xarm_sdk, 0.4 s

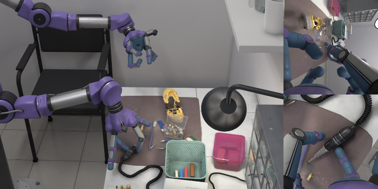R 678 -430 25, 28 -22 -93, -72 59 -36, 40, tips 0 -31 179, 146 0 157, 0 29 178, -146 0 157. L 815 -34 183, 30 -89 -33, 65 -7 76, 15, tips 0 1 179, 34 0 132, 0 -34 132, -34 0 132. Camera 533 -1718 1186, 12 81 -57, 99 -16 -2
right.set_servo_cartesian([677.9, -430.3, 25.0, -159.1, 0.1, -129.2])
right.set_gripper_position(175)
right.move_thumb(0.0, -30.8, 179.3)
right.move_index(146.3, -0.3, 157.3)
right.move_middle(0.4, 29.1, 177.9)
right.move_ring(-146.0, 0.0, 157.4)
left.set_servo_cartesian([815.5, -33.5, 182.6, 113.6, 34.0, 32.1])
left.set_gripper_position(66)
left.move_thumb(0.0, 0.6, 179.2)
left.move_index(34.3, 0.0, 132.3)
left.move_middle(0.2, -34.2, 132.3)
left.move_ring(-34.4, -0.3, 132.1)

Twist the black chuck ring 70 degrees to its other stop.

right.set_servo_cartesian([679.6, -428.7, 22.9, -171.7, -0.2, -130.2])
right.set_gripper_position(213)
right.move_thumb(0.0, -31.5, 179.6)
right.move_index(146.2, -0.3, 157.4)
right.move_middle(0.0, 37.6, 181.1)
right.move_ring(-146.0, 0.0, 157.5)
left.set_servo_cartesian([815.6, -33.6, 182.4, 113.6, 34.0, 32.1])
left.move_thumb(0.0, 0.3, 178.8)
left.move_index(34.4, 0.0, 132.2)
left.move_middle(0.3, -34.1, 132.7)
left.move_ring(-34.2, -0.3, 132.5)
